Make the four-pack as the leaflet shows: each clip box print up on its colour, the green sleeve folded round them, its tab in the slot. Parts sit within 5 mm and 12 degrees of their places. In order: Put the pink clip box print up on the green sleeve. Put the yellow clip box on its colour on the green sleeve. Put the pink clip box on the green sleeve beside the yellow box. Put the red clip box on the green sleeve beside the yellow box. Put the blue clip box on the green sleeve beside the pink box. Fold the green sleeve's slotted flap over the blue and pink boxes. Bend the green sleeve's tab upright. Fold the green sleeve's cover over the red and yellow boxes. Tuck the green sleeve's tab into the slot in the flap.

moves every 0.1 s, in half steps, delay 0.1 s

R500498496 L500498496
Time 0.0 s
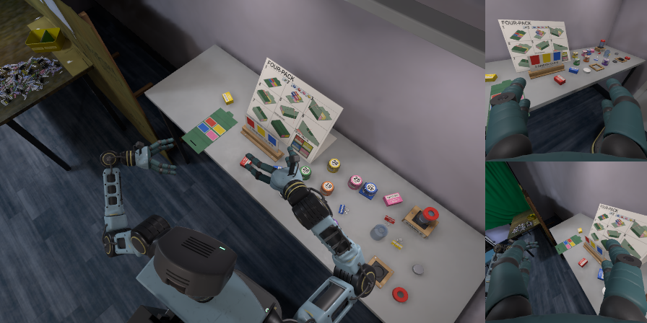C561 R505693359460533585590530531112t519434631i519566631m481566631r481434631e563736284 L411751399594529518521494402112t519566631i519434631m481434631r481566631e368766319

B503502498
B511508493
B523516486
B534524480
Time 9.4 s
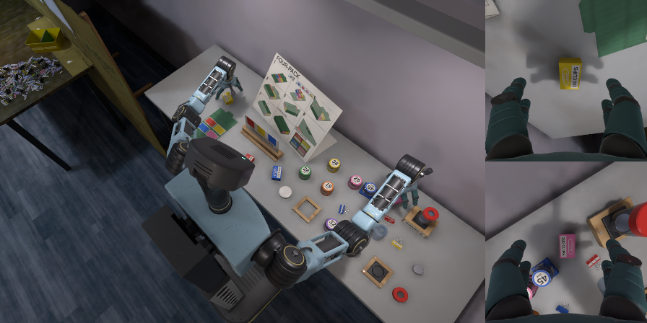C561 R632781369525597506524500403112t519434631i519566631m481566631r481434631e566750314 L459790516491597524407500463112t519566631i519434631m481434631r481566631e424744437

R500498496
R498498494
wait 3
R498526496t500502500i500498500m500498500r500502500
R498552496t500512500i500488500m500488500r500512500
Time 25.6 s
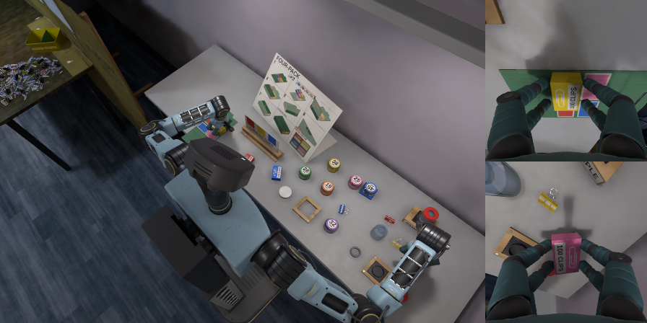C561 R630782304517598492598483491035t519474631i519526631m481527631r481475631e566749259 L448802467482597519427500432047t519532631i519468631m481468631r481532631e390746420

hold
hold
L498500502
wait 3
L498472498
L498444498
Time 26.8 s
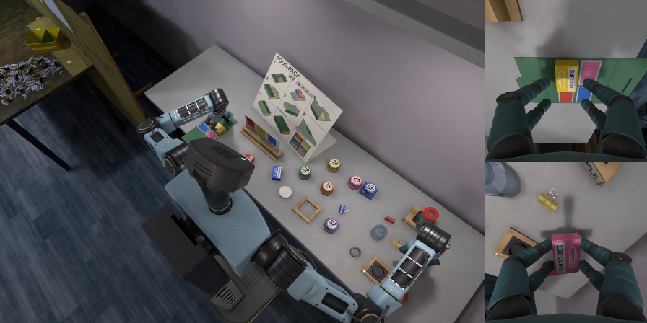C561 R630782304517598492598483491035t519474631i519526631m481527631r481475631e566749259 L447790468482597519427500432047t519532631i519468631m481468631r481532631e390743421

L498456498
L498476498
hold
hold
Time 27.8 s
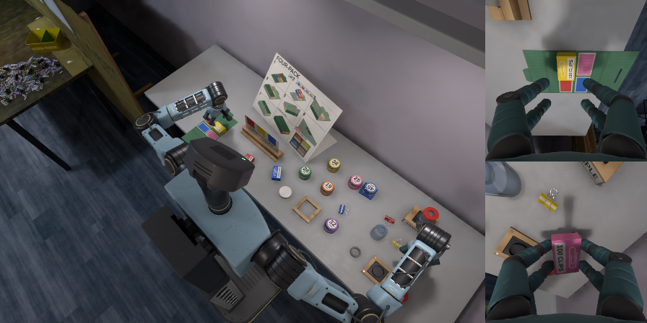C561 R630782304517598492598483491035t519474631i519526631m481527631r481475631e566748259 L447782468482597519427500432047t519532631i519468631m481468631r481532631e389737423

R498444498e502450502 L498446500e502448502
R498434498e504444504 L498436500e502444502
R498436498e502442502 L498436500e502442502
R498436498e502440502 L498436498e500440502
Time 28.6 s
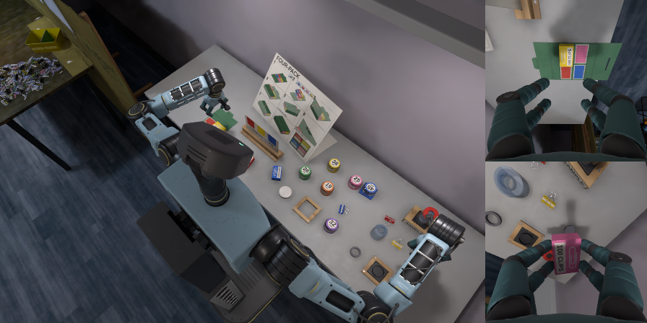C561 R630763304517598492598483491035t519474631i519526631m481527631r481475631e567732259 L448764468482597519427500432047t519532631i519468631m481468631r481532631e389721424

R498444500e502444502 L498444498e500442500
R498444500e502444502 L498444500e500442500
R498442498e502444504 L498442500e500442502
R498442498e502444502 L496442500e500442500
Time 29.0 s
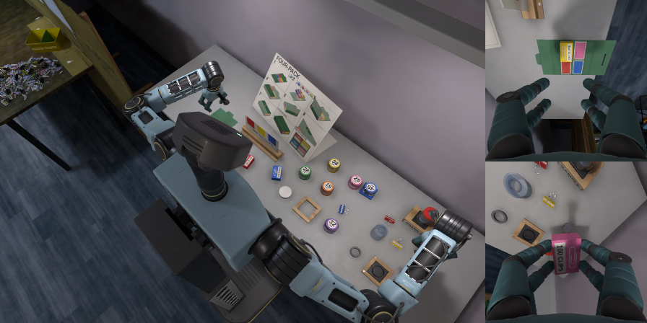C561 R630755305517598492598483491035t519474631i519526631m481527631r481475631e567723259 L448755468482597519427500432047t519532631i519468631m481468631r481532631e389712424

R498444498e500444502 L496446498e500444500
R498444498e500444502 L498446498e500442500
R498448498e500444502 L498448498e500442500
R498456498e498448502 L498456498e500446500
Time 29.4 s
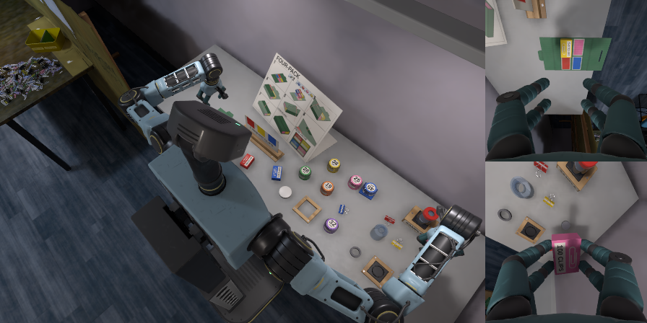C561 R630746304517598492598483491035t519474631i519526631m481527631r481475631e567714259 L447746468482597519427500432047t519532631i519468631m481468631r481532631e389703423

R498472500e500464502 L498470498e500462500
L498486498
hold
Rt500509497m500487497r500512497
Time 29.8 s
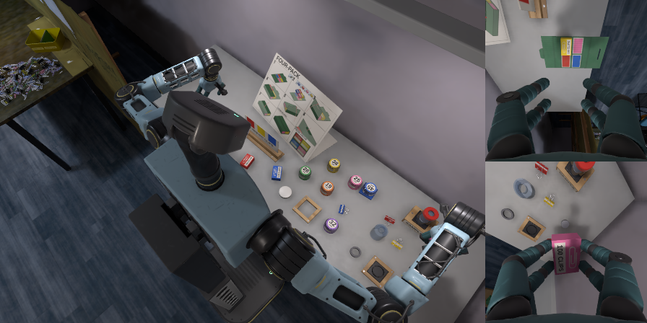C561 R630742304516598492598483491035t519474631i519526631m481527631r481475631e566708259 L447742468482597519427500431047t519532631i519468631m481468631r481532631e389696423

hold
R498496498
hold
hold
B500504499
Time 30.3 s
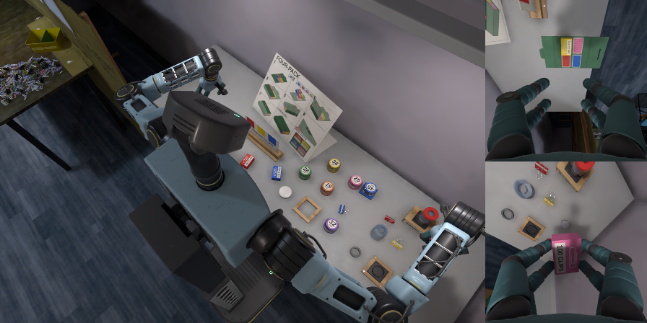C561 R630741305517598492598483491035t519475630i519526631m481527631r481475631e566707259 L448741468482597519427500432047t519532631i519468631m481468631r481532631e389696423

B499512497
B499522494
B499531491
B499538489
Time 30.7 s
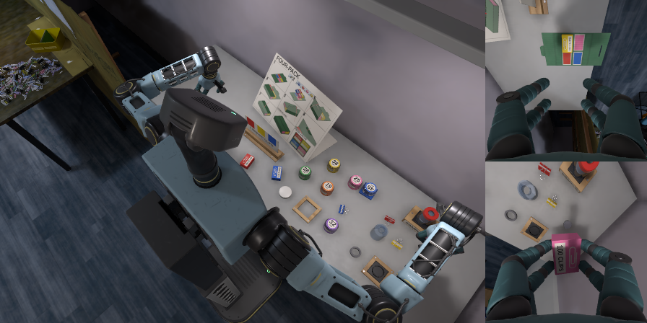C561 R626742306516598492598483490035t519475630i519526631m481527631r481475631e562707261 L446741471482596519426500432047t519532631i519468631m481468631r481532631e387696427

B498545487
B498552485
B498557484
B498561483
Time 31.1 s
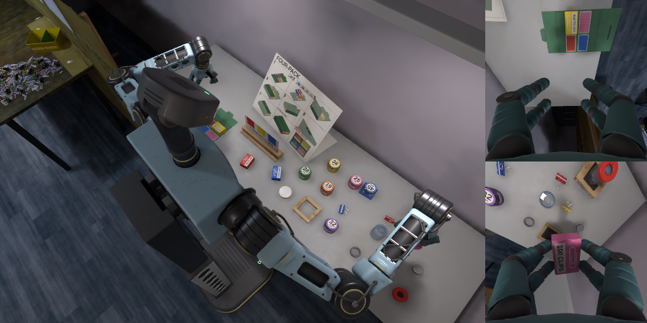C561 R611741314516598491598483486035t519475630i519526631m481527631r481475631e547707271 L437741487483597520424500435047t519532631i519468631m481468631r481532631e378696443

B498564482
B498566481
B498566481
B498565481
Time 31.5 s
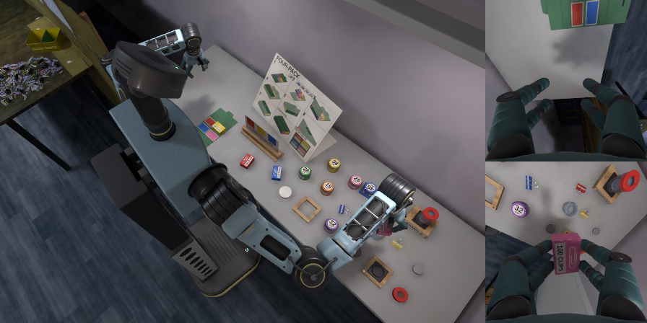C561 R591741326516598490597483481035t519475630i519526631m481527631r481475631e526707285 L427741507484597520420500440047t519532631i519468631m481468631r481532631e366696466

L498498498 B498563482
B498559483
B498555484
B498549486
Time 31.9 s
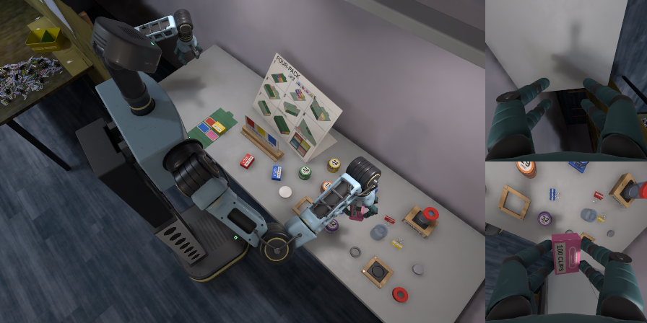C561 R573741338515598489595483476035t519475630i519526631m481527631r481475631e506707301 L419742528486597521417500444047t519532631i519468631m481468631r481532631e355696490

B499543488
B499535490
B499527492
B499518494
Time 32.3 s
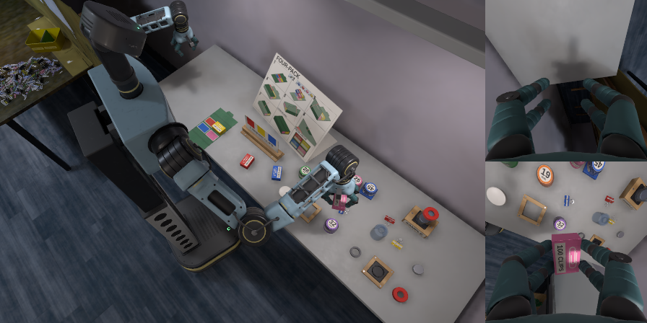C561 R562741347515598489595482473035t519475630i519526631m481527631r481475631e492707313 L414742542486597521415500447047t519532631i519468631m481468631r481532631e349696507

B499510497
hold
hold
hold
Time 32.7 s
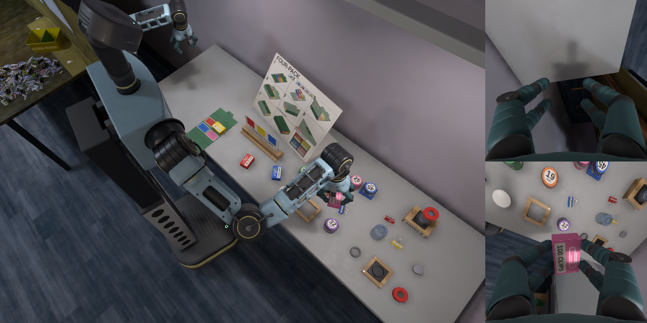C561 R559741348515598489594483472035t519475630i519526631m481527631r481475631e488707316 L413741544486597522415500447047t519532631i519468631m481468631r481532631e347696512

hold
hold
hold
hold
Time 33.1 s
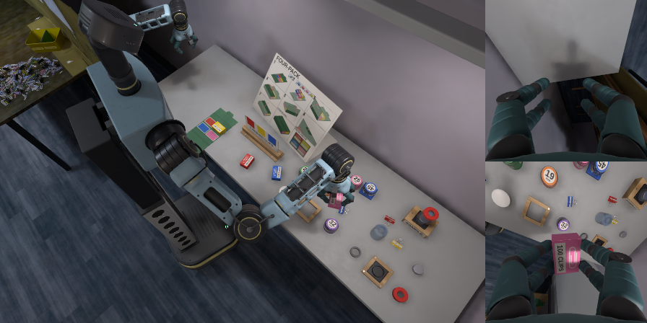C561 R560741348515598489594483472035t519475630i519526631m481527631r481475631e488707316 L413741544486597522415500447047t519532631i519468631m481468631r481532631e347696512

hold
hold
Re504484492
R498498500e505460476
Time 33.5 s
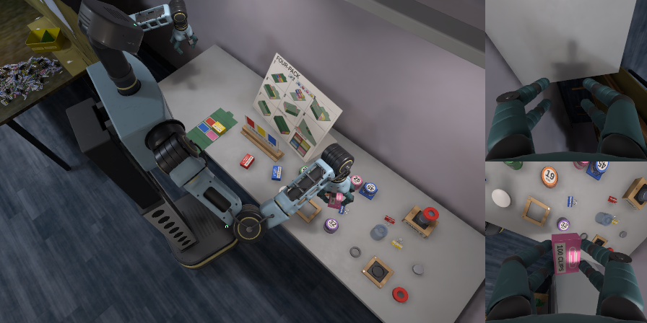C561 R560741348515598489594483472035t519475630i519526631m481527631r481475631e488707316 L413741544486597522415500447047t519532631i519468631m481468631r481532631e347696512

Re507436466
Re507426464
Re507428470
Re507432476
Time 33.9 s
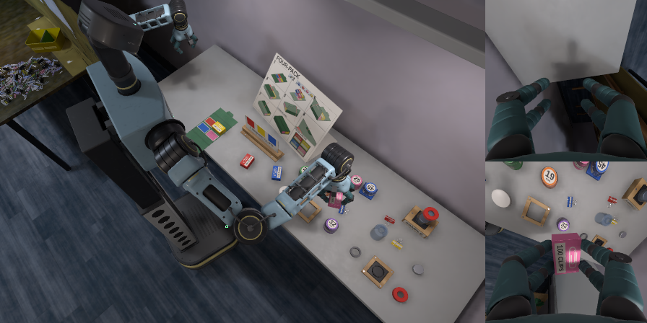C561 R560741348515598488594482472035t519475630i519526631m481527631r481475631e489699312 L413741544486597522415500447047t519532631i519468631m481468631r481532631e347696512

Re507438482
Re506444488
R486502505502498500500
R463512525502492500500
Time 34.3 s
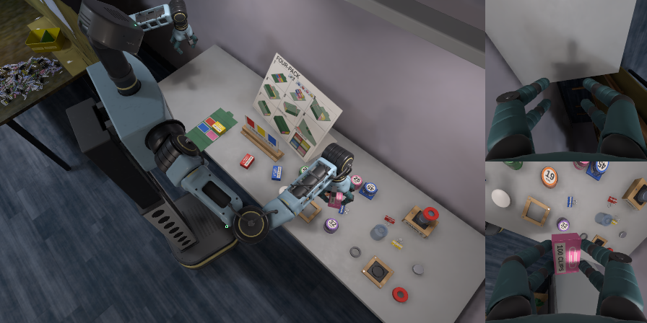C561 R560741348515598488594482472035t519475630i519526631m481527631r481475631e490689308 L413741544486597522415500447047t519532631i519468631m481468631r481532631e347696512

R436524550502486502500
R411534575500480502500e494492492
R394540590500476502500e496500496
R386544598502472502500
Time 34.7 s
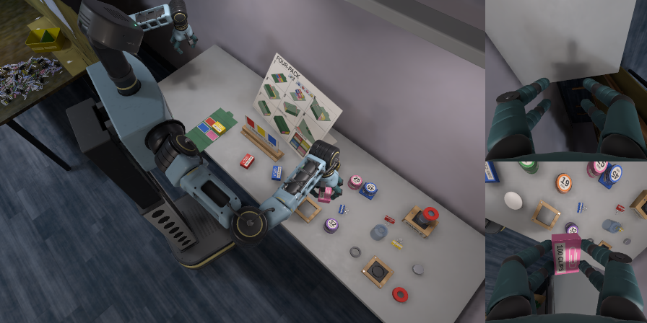C561 R550745356515598490596483479035t519475630i519526631m481527631r481475631e489686306 L413741544486597522415500447047t519532631i519468631m481468631r481532631e347696512

R380548602502470504500
R378548603502470504500
R378548603502470502500
R378548603502472502500
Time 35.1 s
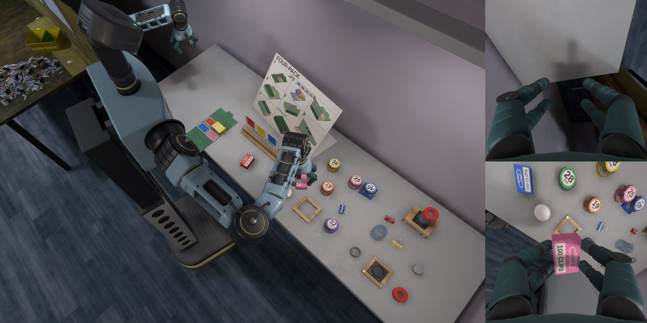C561 R531753372516598492599484495035t519475630i519526631m481527631r481475631e489689307 L413741544486597522415500447047t519532631i519468631m481468631r481532631e347696512

R380548604502472502500
R378548603502472502500
R380546604502470502500
R380546604502470500500
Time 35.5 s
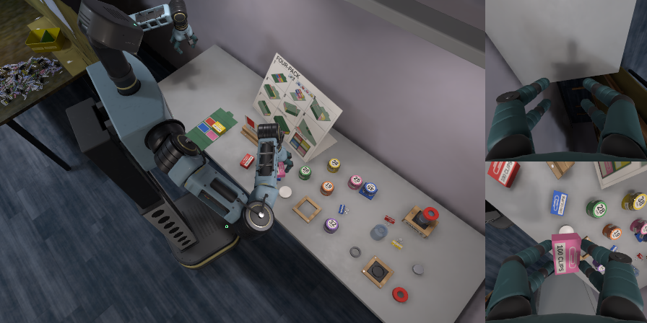C561 R512761389516599495598485510035t519475630i519526631m481527631r481475631e492699315 L413741544486597522415500447047t519532631i519468631m481468631r481532631e347696512

R380546604502470500500
R380546604502472500500e498578600
R378546601502472500500e492574606
R380546602502472500500e486568612
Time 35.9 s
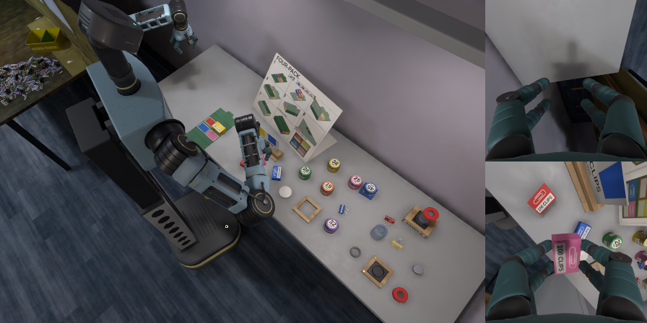C561 R493769406516599498595485526035t519475630i519526631m481527631r481475631e493713329 L413741544486597522415500447047t519532631i519468631m481468631r481532631e347696512

R378546601502470500500e478564615
R380546602502470500500
R380546602502470500500
R380546602502470500500
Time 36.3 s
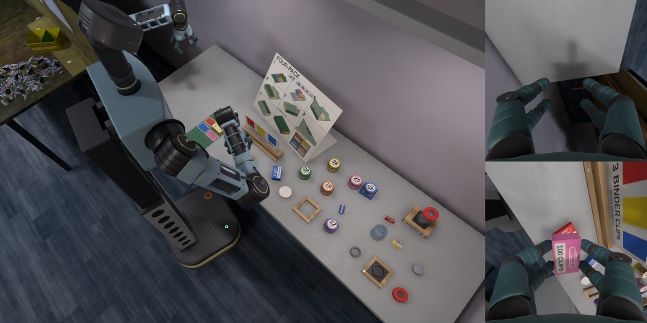C561 R474776422517599500590484541035t519475630i519526631m481527631r481475631e490724347 L413741544486597522415500447047t519532631i519468631m481468631r481532631e347696512

R380546602502470500500
R380546600502472498500e437526618
R380546600502472498500e432516615
R384546598502472498500e426508611
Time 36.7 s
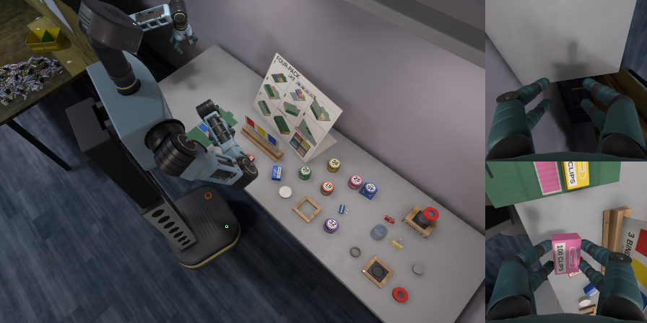C561 R455784439517598503582484555035t519475630i519526631m481527631r481475631e481730366 L413741544486597522415500447047t519532631i519468631m481468631r481532631e347696512

R393542590502474500500e424502599
R409536577502478500500
R432526557502482500500
R459514532
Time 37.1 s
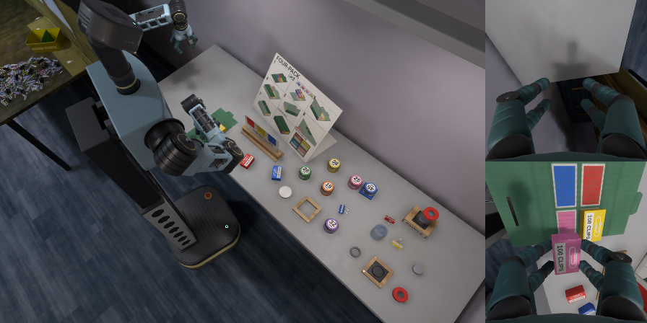C561 R439791454518598505574483565035t519475630i519526631m481527631r481475631e469731383 L413741544486597522415500447047t519532631i519468631m481468631r481532631e347696512

hold
hold
hold
R500500498
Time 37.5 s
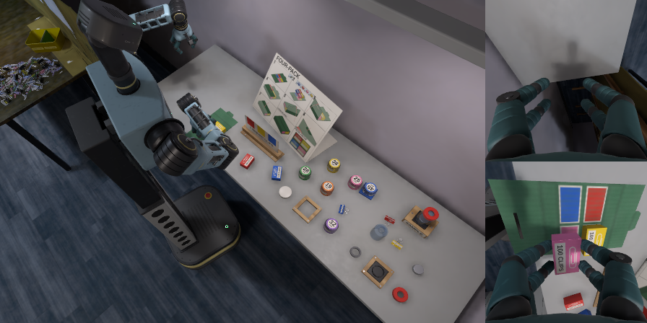C561 R435792457518598507571483568035t519475630i519526631m481527631r481475631e464731388 L413741544486597522415500447047t519532631i519468631m481468631r481532631e347696512

Rt500508498i500485495m500488497
hold
R500500498
R498514496500502500500
R496530496
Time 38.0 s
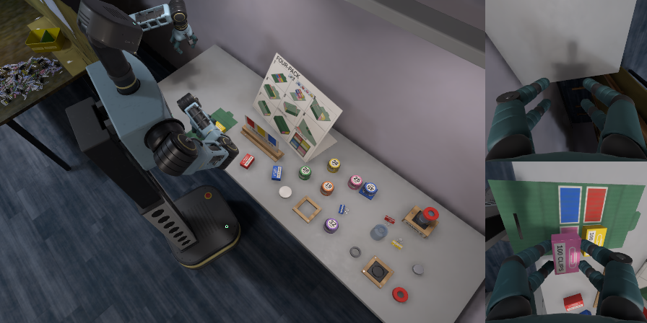C561 R435792457518598507571483568035t519474630i519526630m481527631r481475631e464731388 L413741544486597522415500447047t519532631i519468631m481468631r481532631e347696512

R496542496
R496544498
R498538496
R498530496t500507499i500488497m500490498r500510498
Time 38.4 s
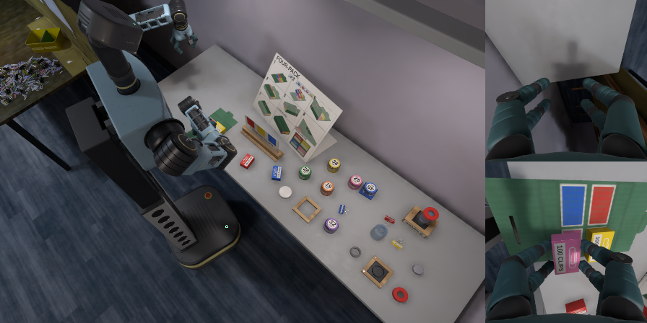C561 R434798457518598506572483567035t519474630i519526630m481527631r481475631e462732387 L413741544486597522415500447047t519532631i519468631m481468631r481532631e347696512

R500518498t500503499i500496499m500496499r500504499e500498504
Rt500499500i500501500m500501500r500499500e506494508
Rt500497500i500503500m500503500r500497500
R500502498t500496500i500504500m500504500r500496500
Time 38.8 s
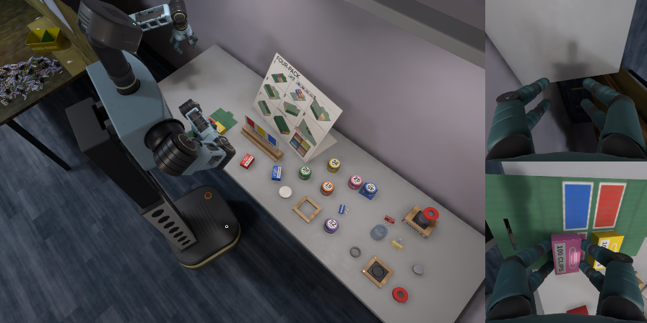C561 R434802457518598506572483567037t519474630i519527631m481528631r481474631e462732388 L413741544486597522415500447047t519532631i519468631m481468631r481532631e347696512

Ri500503500
Rr500497500
Rt500499500r500497500
Rt500499500
Ri500501500
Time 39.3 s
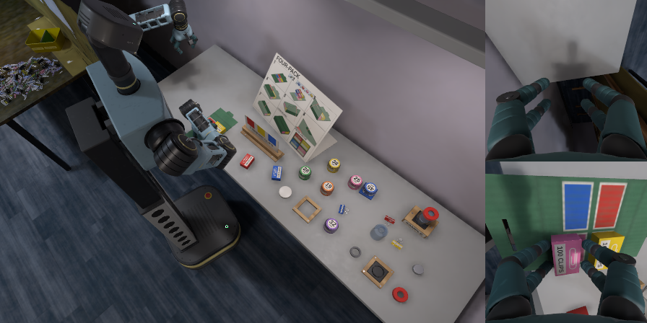C561 R434802457518598506572483567044t519470630i519531631m481531631r481470631e462731388 L413741544486597522415500447047t519532631i519468631m481468631r481532631e347696512

R498498498502502500500t500499501
R498494496508500494500t500499501
R496488494519500487500
R496484494525498481500
R498484496529498477500i500501501
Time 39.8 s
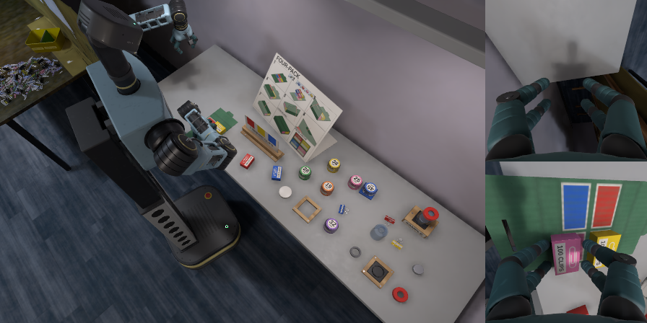C561 R434801457521597512571476566046t519468631i519531630m481532631r481469631e463732387 L413741544486597522415500447047t519532631i519468631m481468631r481532631e347696512

R506486502523498483500
R512492508
R518496513
R520498513
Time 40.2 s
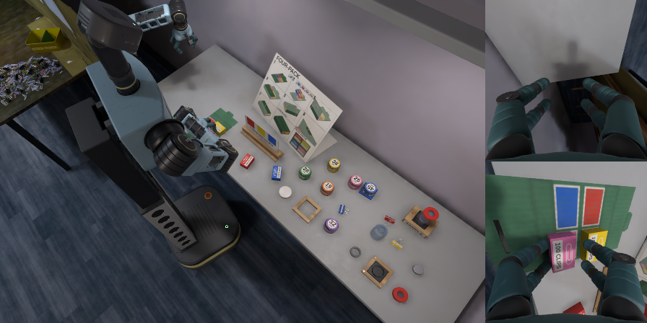C561 R435799458529593523568463563048t519468631i519532631m481532631r481468631e464733385 L413741544486597522415500447047t519532631i519468631m481468631r481532631e347696512

R516500511
R512500506
hold
R502498500
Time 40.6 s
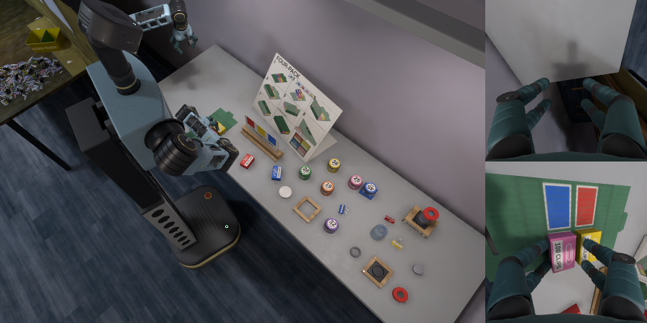C561 R438799460530593523568463563048t519468631i519532631m481532631r481468631e465732385 L413741544486597522415500447047t519532631i519468631m481468631r481532631e347696512

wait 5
R500498496
hold
hold
hold
R504470494498498498500t500497500i500503500m500503500r500497500e516490505 L515510469498508500500t500503500i500497500m500497500r500503500e502476508
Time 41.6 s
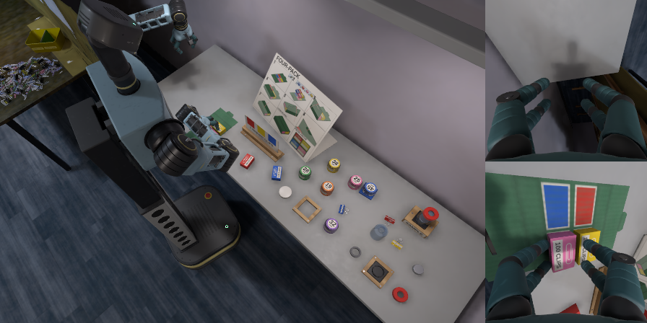C561 R438799460530593523568463563048t519468631i519532631m481532631r481468631e465732385 L413741544486597522415500447047t519532631i519468631m481468631r481532631e347696512

R515442487496490498500e536484499 L530522439496516500500e507462516
R546432460486466491500i500502500e573472481 L550536404494524500500e519466521
R581438433479438485500e606458458 L561546380492530498500e534514513
R607448410471416481500e626440439 L569552365492534498500
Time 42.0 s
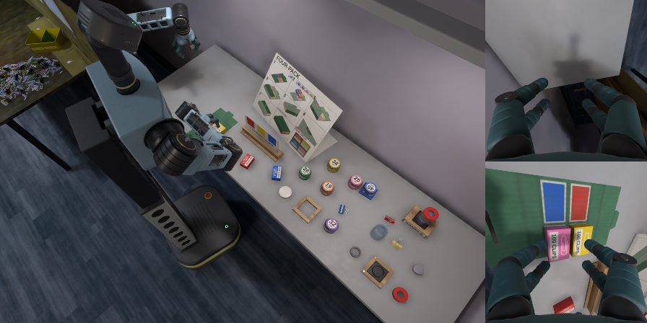C561 R440793458530593523564463568052t519466631i519534631m481534631r481466631e470730385 L417744537488597521412499453052t519534631i519466631m481466631r481534631e348692514

R622452399467406479500e631424425 L573554359490536498500
R624454395463402479500e623410417 L578554355492538496500
R626454393463402479500e611398410 L578554355492538496500
R626454395463402479500e598388404 L578554355492538496500
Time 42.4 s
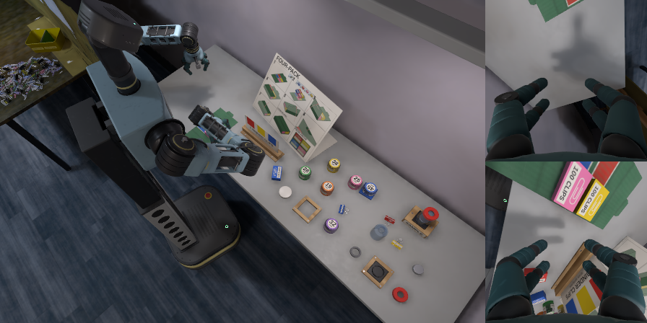C561 R458785444529593522520471594053t519465631i519534631m481534631r481466631e490719373 L428753516492598519405498470053t519535631i519466631m481465631r481535631e357704513

R626454393463400479500e582382395 L576554355492538496500
R626454393463400481500e564378388 L576554355492538496500
R626454393465400481500 L576554355494538496500
R626454393465400483500 L574554357494538496500
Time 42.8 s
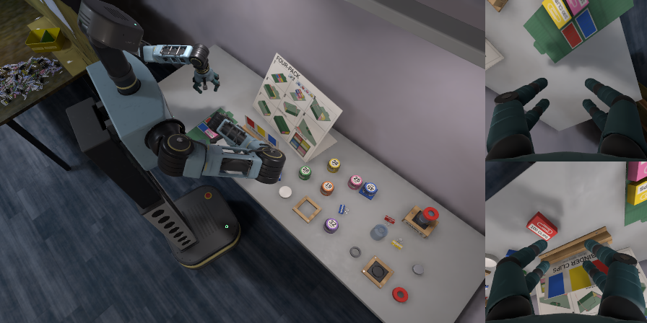C561 R478778427528594520465491593053t519465631i519534631m481534631r481466631e505702357 L441763494497599516400499491053t519535631i519466631m481465631r481535631e370720507

R626454395465400483500 L574554357496538496500
R622456397467402483500 L574554357494538494500
R616458402469406483500 L574556357496538494500
R601462416473418485500e466452401 L573556359496538494500
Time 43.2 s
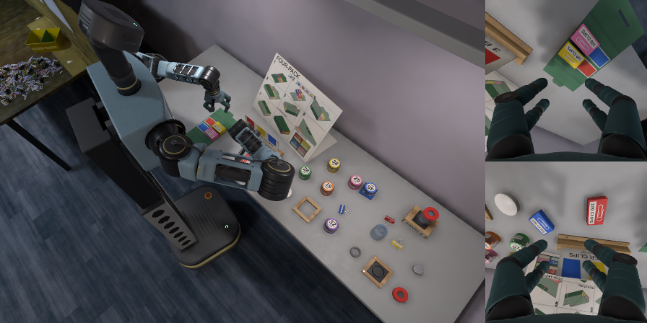C561 R499771411527595518421511560053t519465631i519534631m481534631r481466631e507684337 L453772471502599514401500512053t519535631i519466631m481465631r481535631e385730497

R583468433476434489500e469468423 L571556359496538494500
R554480456484458491500 L571556359496538494500
L571556361496538494500
L571556363496538492500
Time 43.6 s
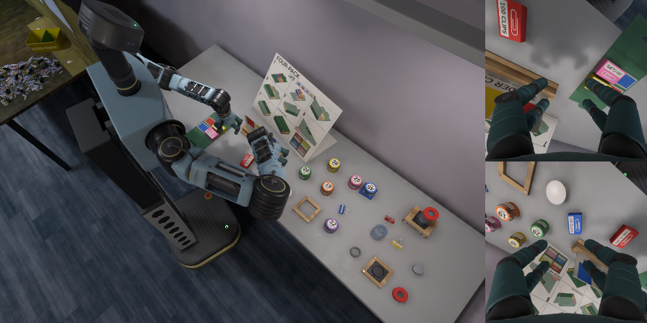C561 R513766399526595517405522523053t519465631i519534631m481534631r481466631e502678322 L466781448507599512405502532053t519535631i519466631m481465631r481535631e399734485

L569554371496536492500
L558546386496532494500
R496498500500500500500 L548538406498526494500
L530524439
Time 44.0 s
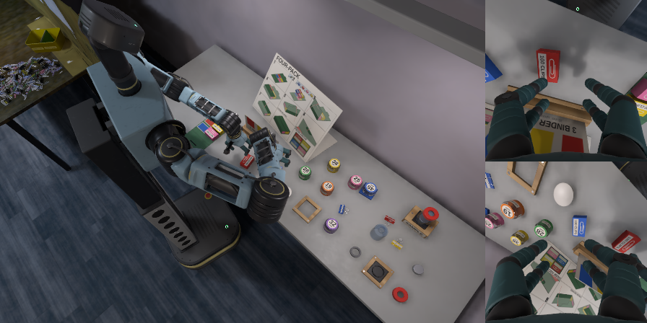C561 R515765398527595516405524519053t519465631i519534631m481534631r481466631e501677321 L477790427512599510414505551053t519535631i519466631m481465631r481535631e411735470

hold
hold
hold
L496502502498500500500
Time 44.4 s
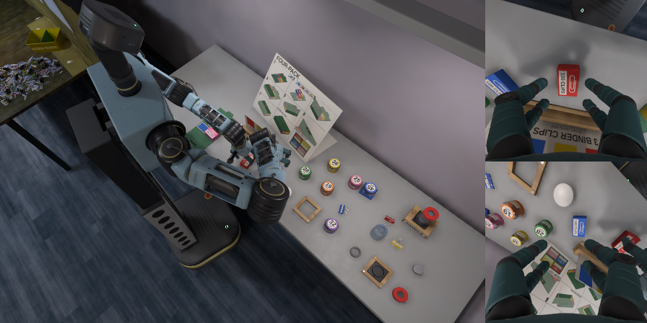C561 R515765398527595516405524519053t519465631i519534631m481534631r481466631e501677321 L482792419514599509418507557053t519535631i519466631m481465631r481535631e415734464

hold
hold
hold
hold
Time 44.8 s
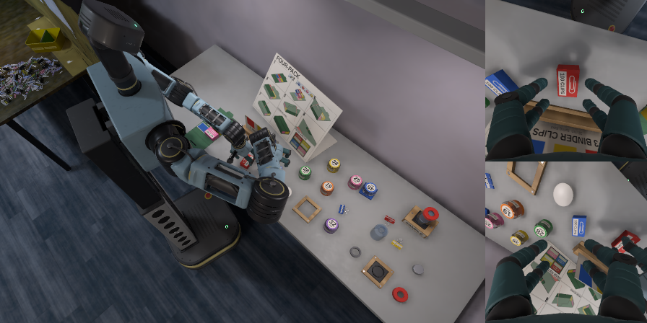C561 R515765398527595516405524519053t519465631i519534631m481534631r481466631e501677321 L481793419514599508418507557053t519535631i519466631m481465631r481535631e415734464

hold
R496498504
hold
R496498504
hold
